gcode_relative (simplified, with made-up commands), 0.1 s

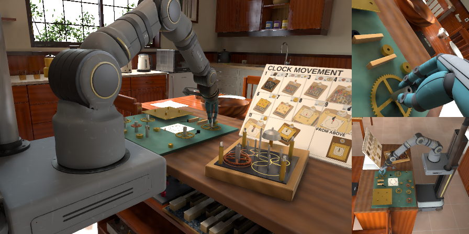R 631 164 48, 4 2 -100, 95 30 4, 4, tips 12 31 104, 20 48 106, 5 48 106. Base. Camera -146 -468 323, 66 71 -26, 74 -68 1

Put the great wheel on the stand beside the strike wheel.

G91 G1 X0.1 Y-0.3 Z0.8 A0.0 B0.0 C0.0 S0.0
